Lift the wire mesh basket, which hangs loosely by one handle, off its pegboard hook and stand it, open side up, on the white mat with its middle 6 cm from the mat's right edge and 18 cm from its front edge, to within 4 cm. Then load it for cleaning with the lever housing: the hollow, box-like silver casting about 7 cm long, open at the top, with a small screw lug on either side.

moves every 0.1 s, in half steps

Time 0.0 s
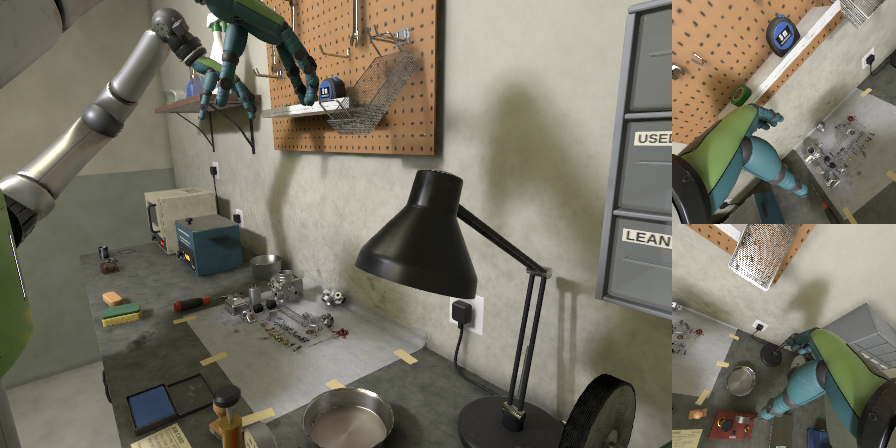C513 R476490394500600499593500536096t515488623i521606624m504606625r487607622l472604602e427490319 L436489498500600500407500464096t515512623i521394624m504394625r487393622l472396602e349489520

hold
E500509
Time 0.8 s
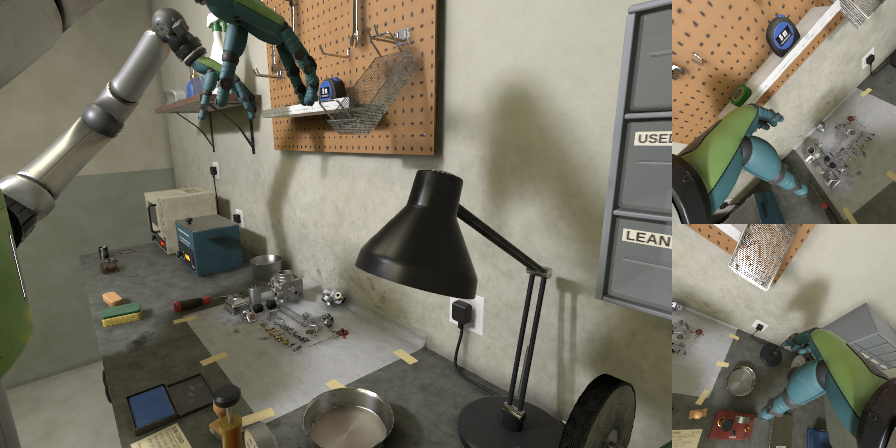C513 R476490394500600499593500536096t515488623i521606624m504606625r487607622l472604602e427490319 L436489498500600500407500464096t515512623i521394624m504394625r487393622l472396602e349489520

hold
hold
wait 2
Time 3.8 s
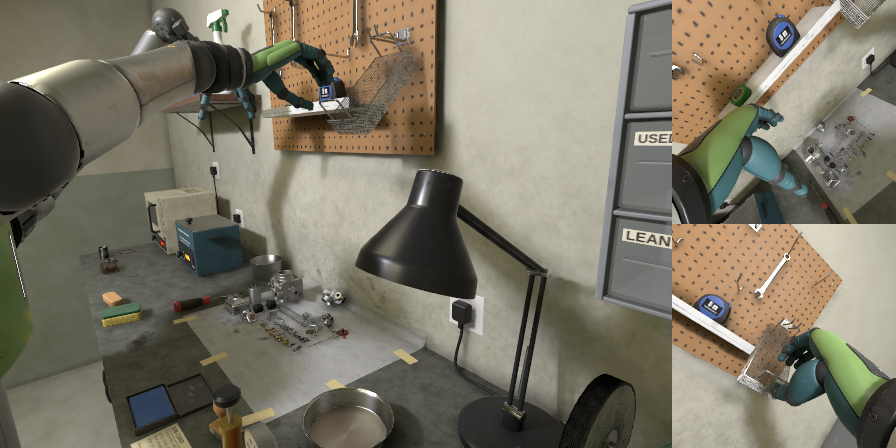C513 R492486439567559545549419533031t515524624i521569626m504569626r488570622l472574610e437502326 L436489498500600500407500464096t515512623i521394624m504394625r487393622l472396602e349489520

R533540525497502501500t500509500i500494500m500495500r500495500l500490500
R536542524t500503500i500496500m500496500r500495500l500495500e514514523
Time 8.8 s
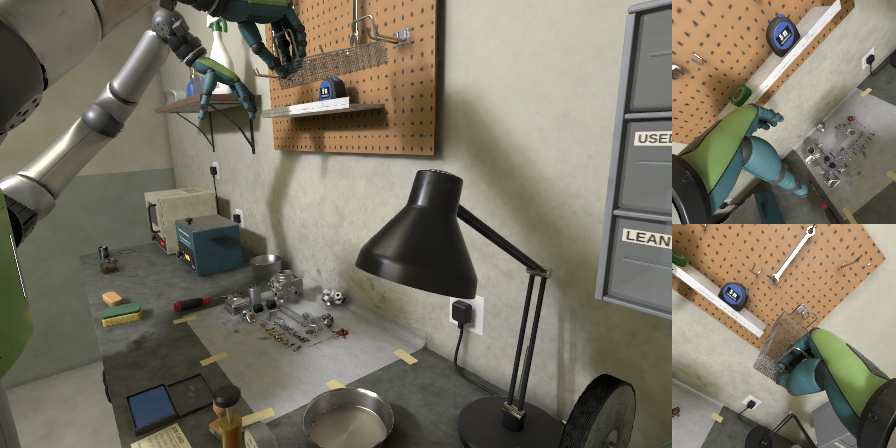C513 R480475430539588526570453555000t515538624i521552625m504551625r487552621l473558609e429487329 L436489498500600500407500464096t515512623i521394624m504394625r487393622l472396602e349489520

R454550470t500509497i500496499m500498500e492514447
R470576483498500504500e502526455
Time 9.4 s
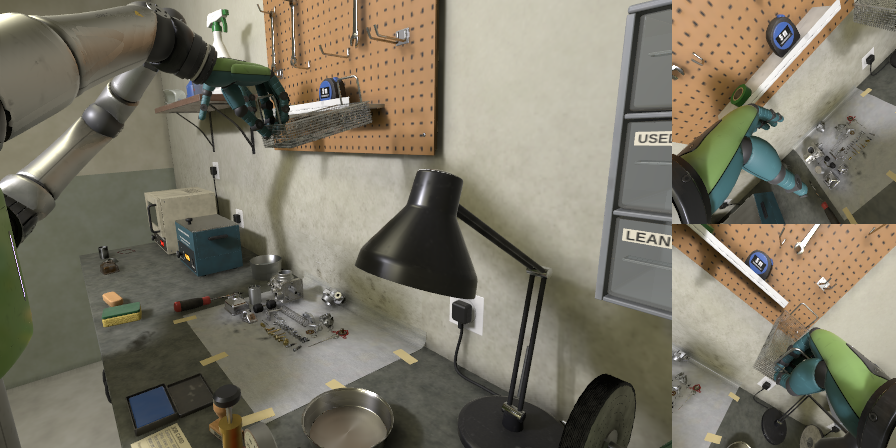C513 R472503424535590524571457556000t515538624i521552626m504551626r487552621l473558609e431497317 L436489498500600500407500464096t515512623i521394624m504394625r487393622l472396602e349489520

R502606505498500506500
R502604505497500503500e515532491
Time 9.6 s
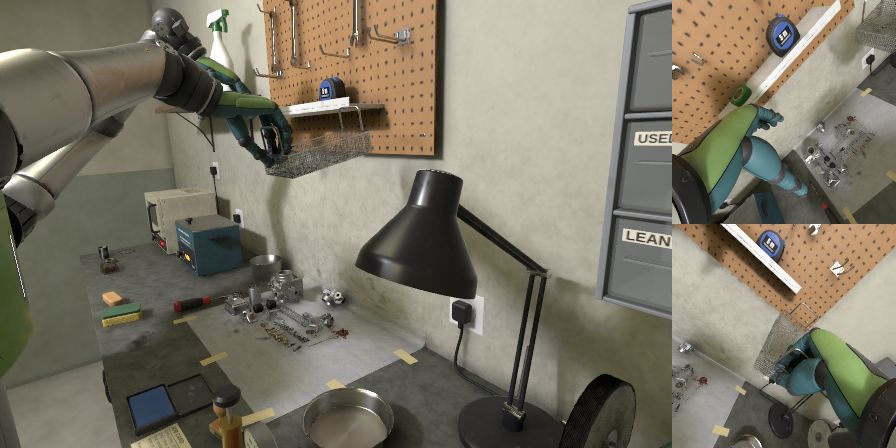C513 R472515425533591524572460556000t515538624i521552626m504551626r487552621l473558609e433502316 L436489498500600500407500464096t515512623i521394624m504394625r487393622l472396602e349489520

R501604503497500503500e512532492
R501604503498500504500e516536494
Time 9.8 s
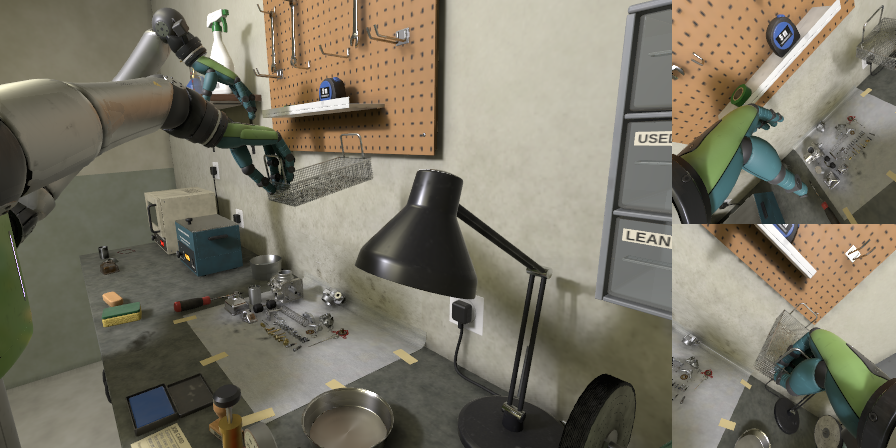C513 R472524425532592522572461557000t515538624i521552626m504551626r487552621l473558609e435505315 L436489498500600500407500464096t515512623i521394624m504394625r487393622l472396602e349489520

R501606503498500506500e516538498
R501606503498500506500e517540501
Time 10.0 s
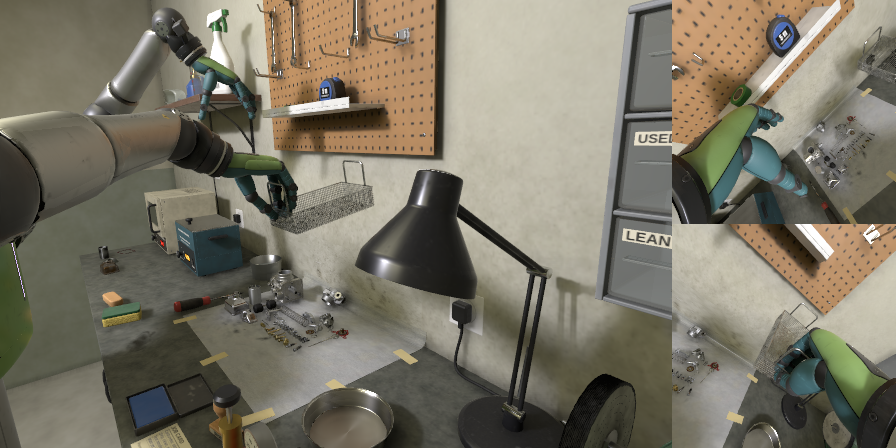C513 R472539425530593521574463557000t515538624i521552626m504551626r487552621l473558609e436509314 L436489498500600500407500464096t515512623i521394624m504394625r487393622l472396602e349489520

R501604503498500504500e516542503
R503606503498500504500e517544505
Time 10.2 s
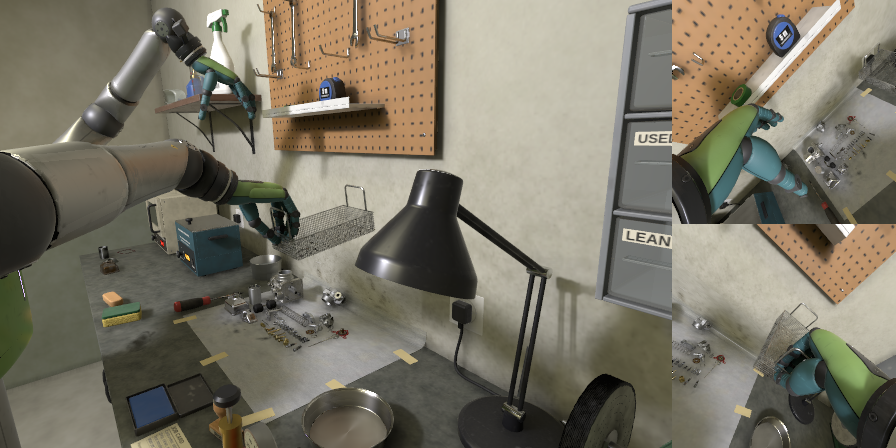C513 R472551426528594521574465557000t515538624i521552626m504551626r487552621l473558609e438514315 L436489498500600500407500464096t515512623i521394624m504394625r487393622l472396602e349489520

R502606505498500504500e518546508
R500608504498500504500e518548510
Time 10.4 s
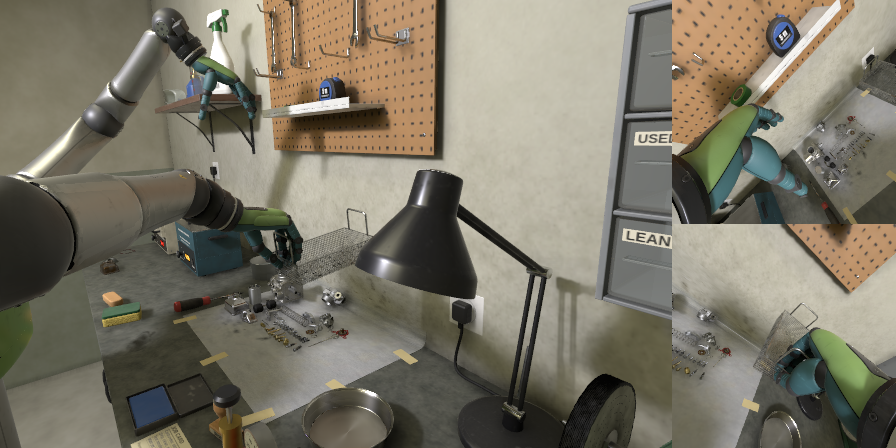C513 R472562426526594520575467558000t515538624i521552626m504551626r487552621l473558609e440519316 L436489498500600500407500464096t515512623i521394624m504394625r487393622l472396602e349489520

R501608503498500504500e515550511
R501604503498500504500e514550513
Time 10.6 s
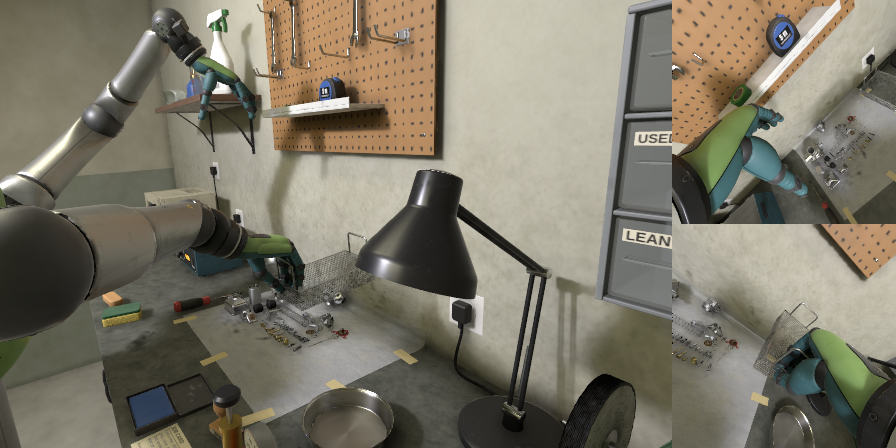C513 R472575426525595520575468558000t515538624i521552626m504551626r487552621l473558609e442524317 L436489498500600500407500464096t515512623i521394624m504394625r487393622l472396602e349489520

R501604503498500506500e513552514
R500602504e513554516
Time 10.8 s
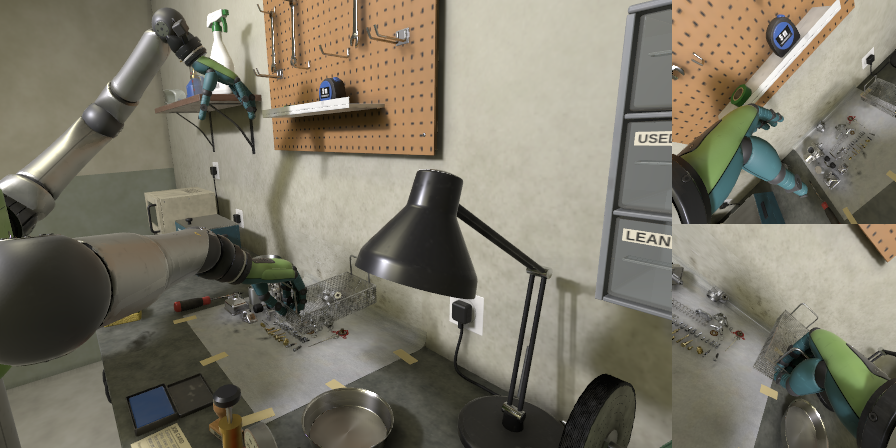C513 R472583427523595519576470558000t515538624i521552626m504551626r487552621l473558609e444530318 L436489498500600500407500464096t515512623i521394624m504394625r487393622l472396602e349489520

R501594503498500504500
R502572501
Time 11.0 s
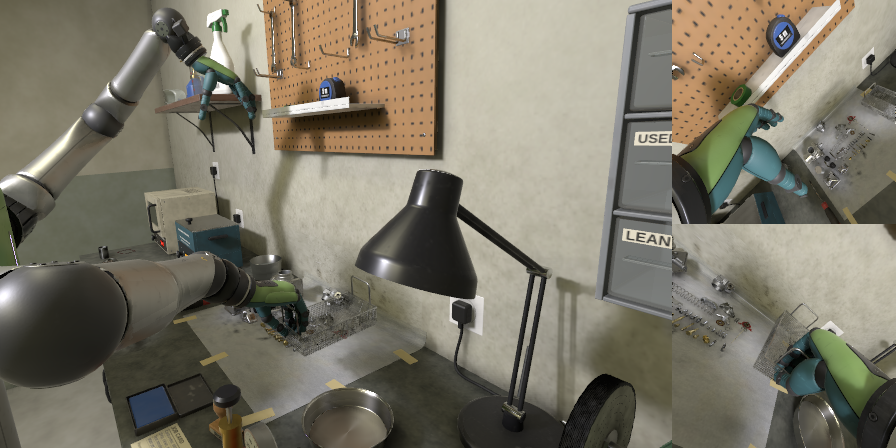C513 R472597427521596518576472558000t515538624i521552626m504551626r487552621l473558609e445536320 L436489498500600500407500464096t515512623i521394624m504394625r487393622l472396602e349489520

R502544501499500502500
R500520500
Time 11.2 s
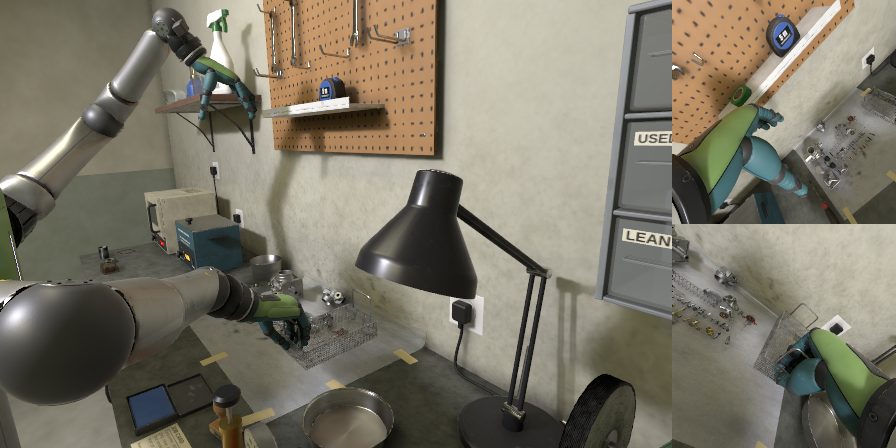C513 R472602427520596518577473558000t515538624i521552626m504551626r487552621l473558609e445539321 L436489498500600500407500464096t515512623i521394624m504394625r487393622l472396602e349489520

hold
hold
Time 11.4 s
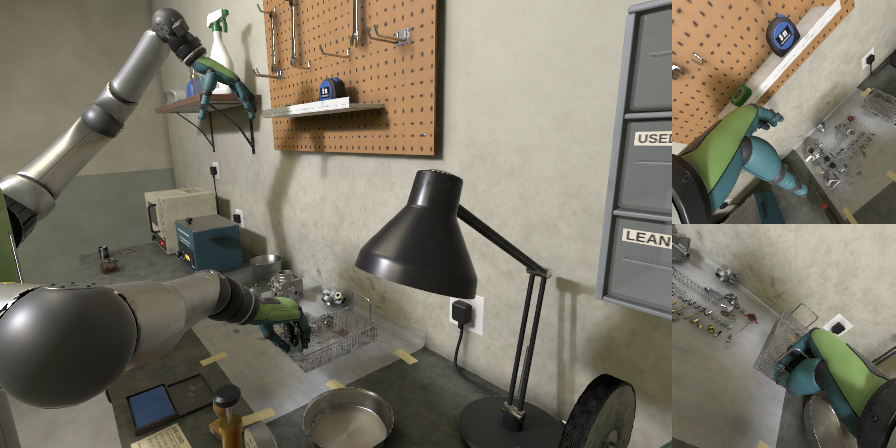C513 R472603427520596517577474559000t515538624i521552626m504551626r487552621l473558609e445540321 L436489498500600500407500464096t515512623i521394624m504394625r487393622l472396602e349489520

Rt501509497m501498498
R500500500
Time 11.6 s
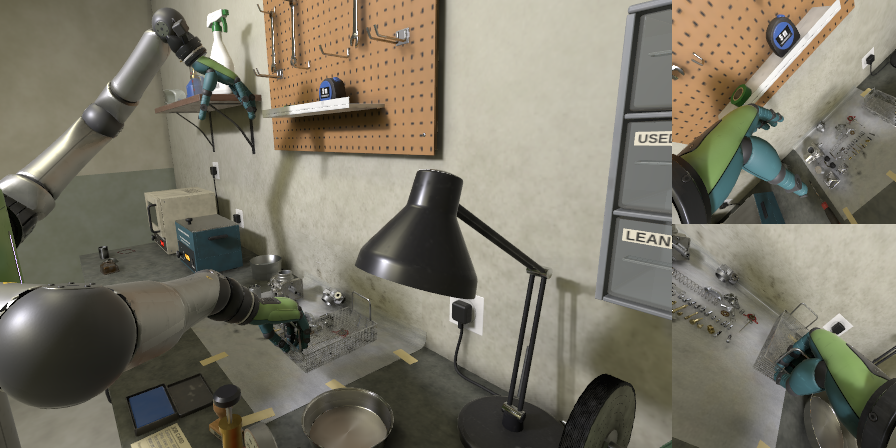C513 R472603427520596517577474559000t515538624i521552626m504551626r487552621l473558609e445540321 L436489498500600500407500464096t515512623i521394624m504394625r487393622l472396602e349489520

R500508500
R500520500
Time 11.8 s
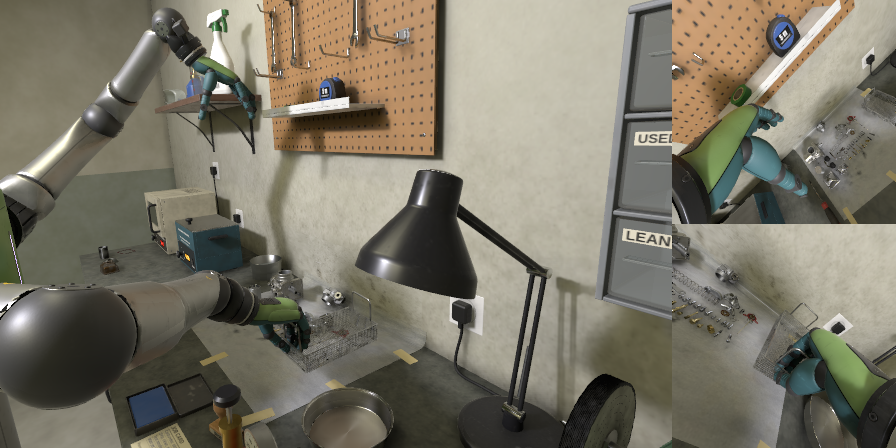C513 R472604427520596517577474559000t515538624i521552626m505552625r487552621l473558609e445540321 L436489498500600500407500464096t515512623i521394624m504394625r487393622l472396602e349489520

R500536500497500501500
R500548500e503518512
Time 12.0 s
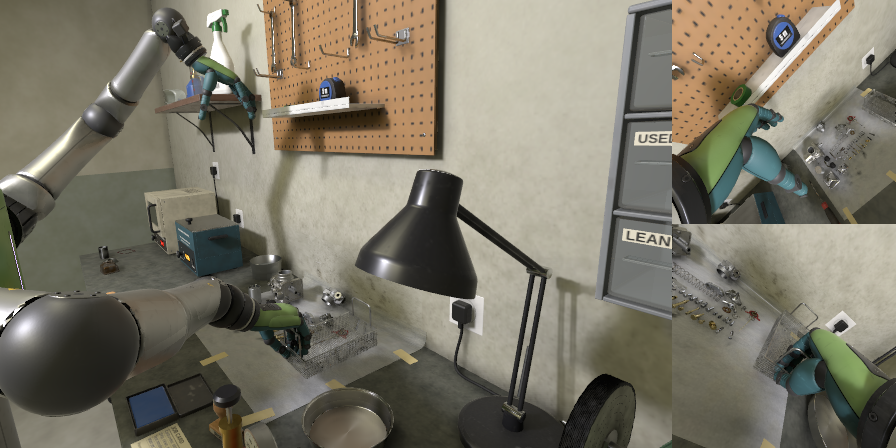C513 R472608427519597517577474559000t515538624i521552626m505552625r487552621l473558609e446542322 L436489498500600500407500464096t515512623i521394624m504394625r487393622l472396602e349489520

R500548500499500502500
R500540500
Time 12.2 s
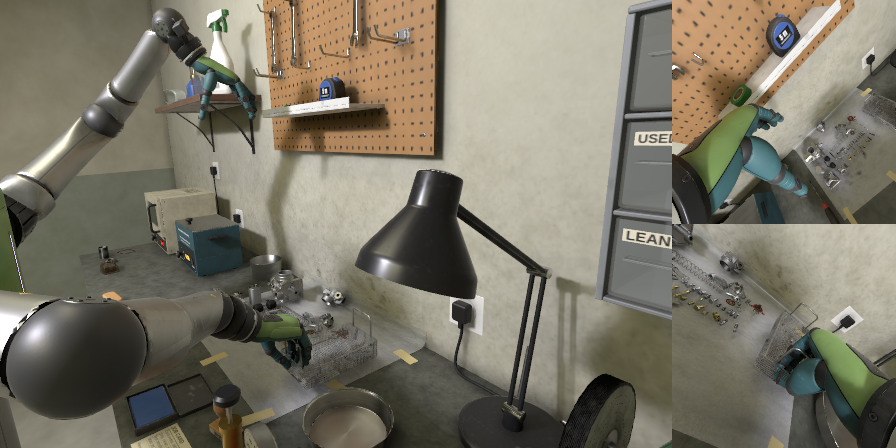C513 R472613427519597516577475559000t515538624i521552626m505552625r487552621l473558609e446544323 L436489498500600500407500464096t515512623i521394624m504394625r487393622l472396602e349489520

R500530500
R500522500
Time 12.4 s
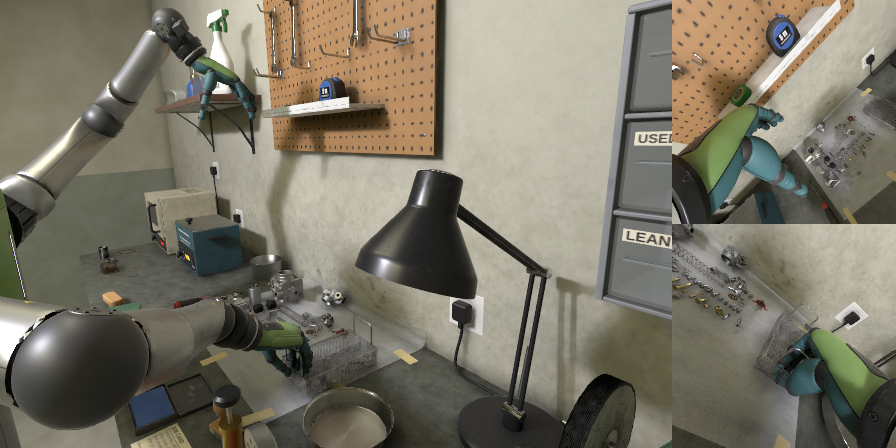C513 R472617427518597516577476559000t515538624i521552626m505552625r487552621l473558609e446547323 L436489498500600500407500464096t515512623i521394624m504394625r487393622l472396602e349489520

R500514500
R500512500
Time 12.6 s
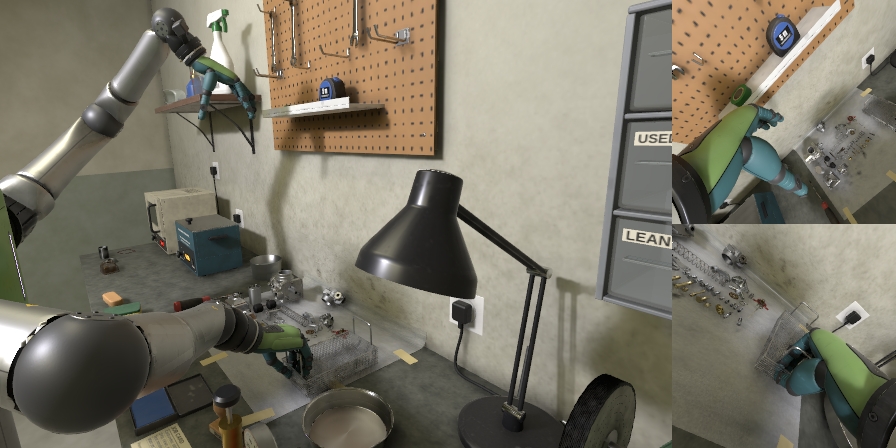C513 R472618427519597516577475559000t515539624i521552626m505552625r487552621l473558609e446547323 L436489498500600500407500464096t515512623i521394624m504394625r487393622l472396602e349489520

hold
hold
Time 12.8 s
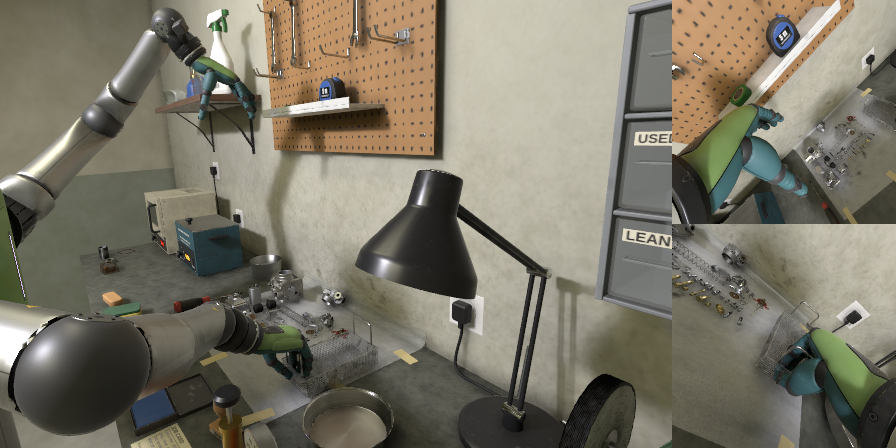C513 R472618427519597516577475559000t515539624i521552626m505552625r487552621l473558609e446548324 L436489498500600500407500464096t515512623i521394624m504394625r487393622l472396602e349489520

R501508498
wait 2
Li499500500m500507500r500502500
Li497500500m500533494r500520501l501508504
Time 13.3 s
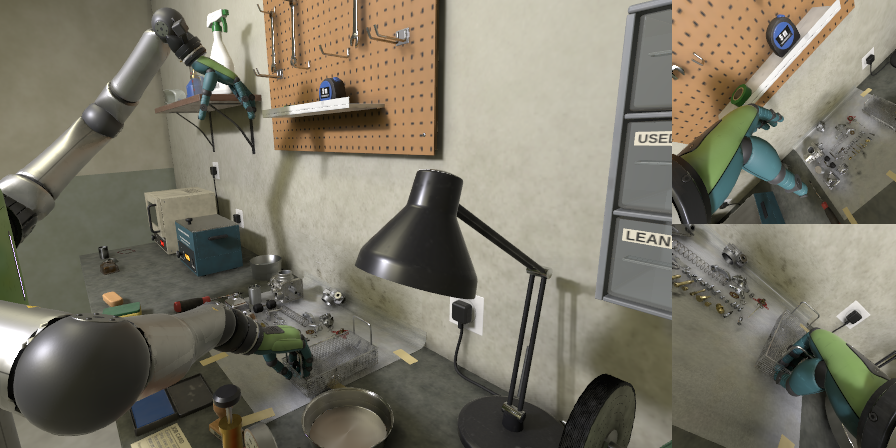C513 R472618427519597516577475559000t515539624i521552626m505552625r487552621l473558609e446548324 L436489498500600500407500464096t515512623i521394624m504394625r487393622l472396602e349489520

Li495500500m501555473r501552487l503537506
Li495500500m502551457r502562458l507561486
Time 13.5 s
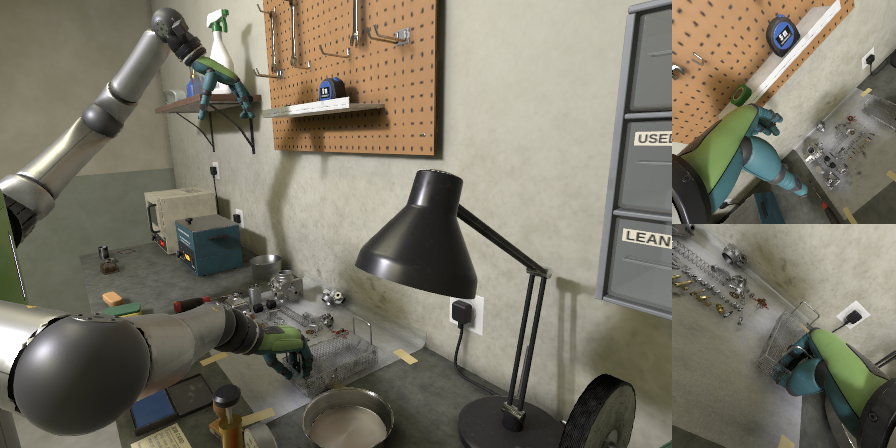C513 R472618427519597516577475559000t515539624i521552626m505552625r487552621l473558609e446548324 L436489498500600500407500464086t515512623i518395624m504428618r488417621l473408608e349489520

Lm502528460r502543447l506554460
Lm501509478r502515460l505527455
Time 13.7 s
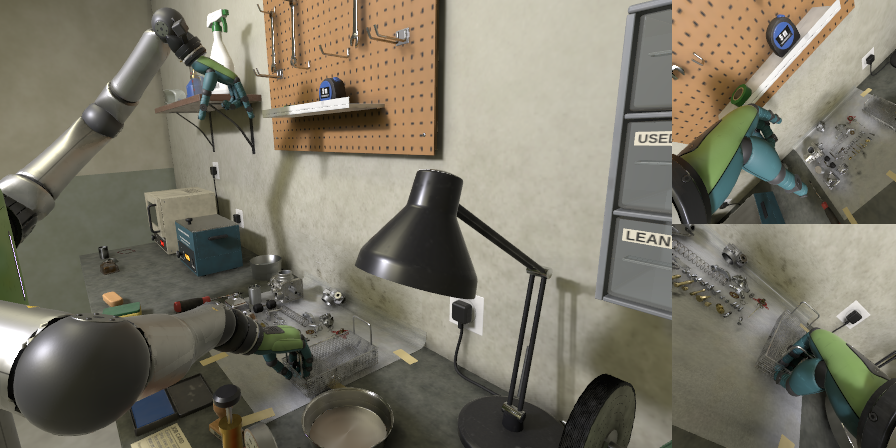C513 R472618427519597516577475559000t515539624i521552626m505552625r487552621l473558609e446548324 L436489498500600500407500464073t515512623i515395624m506455585r489459584l478457590e349489520

Lm500502492r501502486l501504473
Lm500501495r500500498l500500491
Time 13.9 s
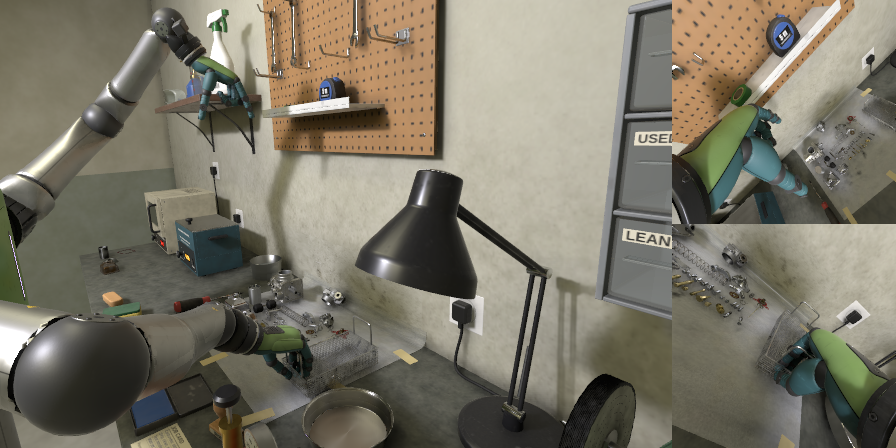C513 R472618427519597516577475559000t515539624i521552626m505552625r487552621l473558609e446548324 L436489498500600500407500464072t515512623i515395624m506456579r490460569l479461565e349489520

Lm500500496r500500498
Lr500499497l500500498
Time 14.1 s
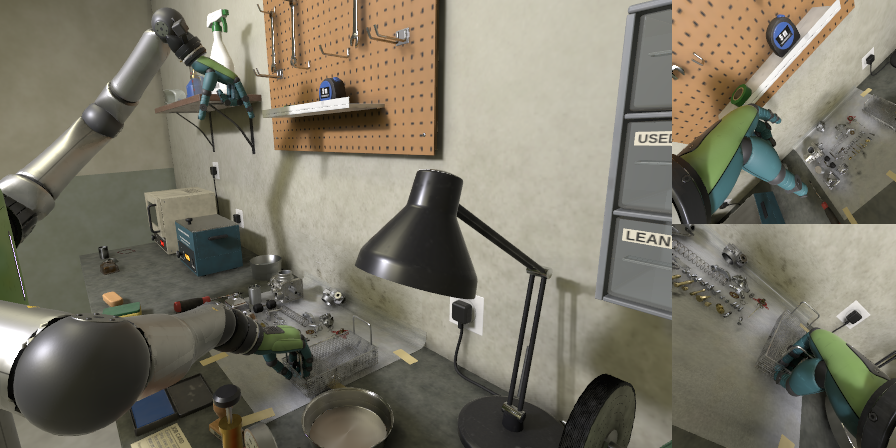C513 R472618427519597516577475559000t515539624i521552626m505552625r487552621l473558609e446548324 L436489498500600500407500464072t515512623i515395624m506457576r490461570l479461563e349489520

hold
Ll500500498
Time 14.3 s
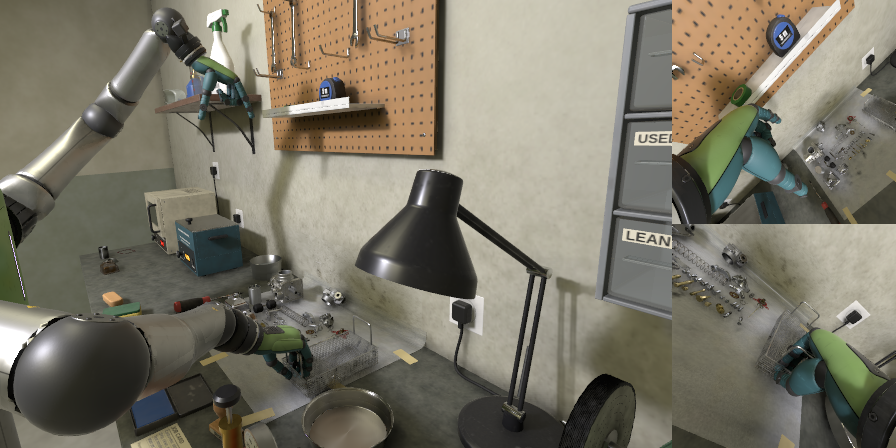C513 R472618427519597516577475559000t515539624i521552626m505552625r487552621l473558609e446548324 L436489498500600500407500464072t515512623i515395624m506456575r490460567l479461561e349489520

Lr500500499l500500498
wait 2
R500506500t502507498i500497499m500499500 L508514501503504499500t500497501i500508502
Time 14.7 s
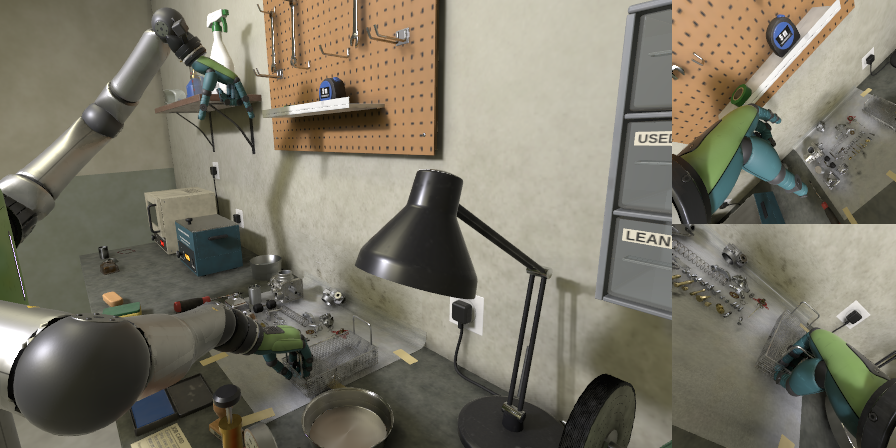C513 R472618427519597516577475559000t515539624i521552626m505552625r487552621l473558609e446548324 L436489498500600500407500464072t515512623i515395624m506456575r490460566l478461560e349489520

R500502500t501502499i500499500 L518534503505508498500t500495502i500509502
R501500498t500499500i500501500m500501500r500501500l500501500 L533558509510516498500
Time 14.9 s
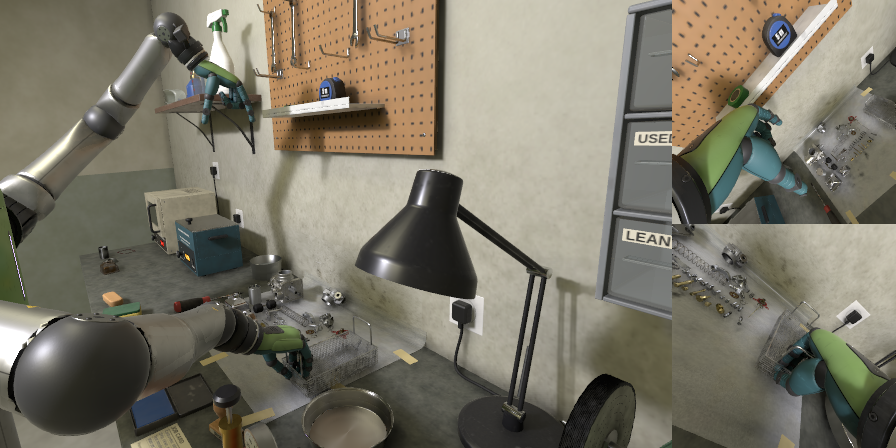C513 R472618427518597516577475559000t516538624i521552626m505552626r487552621l473558609e446548324 L438492498501600502406501467067t515510624i515401625m506456575r490460566l478461560e349491521

R501500498t500499500i500501500r500502500l500502500 L543580512513522495500t500496501
R500500500t500498500i500502500m500502500r500503500l500503500 L548592514516524494500t500497500e504544528
